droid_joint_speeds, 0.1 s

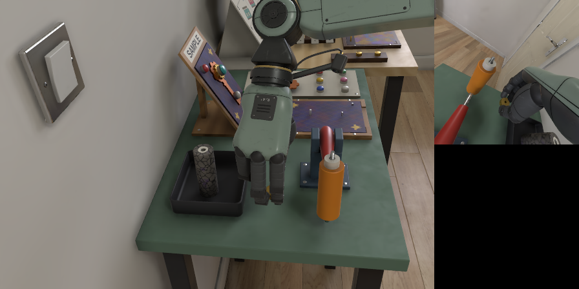R joints 9 36 45 38 -79 -91, 688 34 73, 1 0 -100, 25 97 0, 17, tips 20 38 148, 31 75 150, 8 75 149, -13 49 72. Torso joints 782. Base. Camera 688 538 530, 13 -80 -58, -99 -9 -10

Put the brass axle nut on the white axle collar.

[-0.02, -0.01, 0.70, -0.03, -0.81, 0.10, 0.98, 0.000, 0.000, 0.000, -0.001, -0.010, -0.005, 0.000, 0.000, 0.000, 0.000, 0.005, -0.010, -0.001, 0.000, 0.000, 0.00]
